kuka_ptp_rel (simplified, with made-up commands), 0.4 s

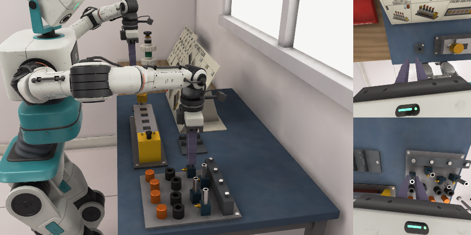R joints 117 53 -123 93 106 -79 39, 488 -333 66, -1 0 -100, -9 -100 0, 19. L joints 113 66 -88 121 -70 105 -119, 353 284 180, 0 0 -100, 7 -100 0, 21. Torso joints 332. Base. Camera 294 -1216 627, 15 89 -43, 99 -17 -1

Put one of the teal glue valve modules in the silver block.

R: PTP_REL {A1 0.57, A2 -0.18, A3 0.55, A4 -0.23, A5 0.42, A6 -1.02, A7 0.01}
R: GRIP(0.1)
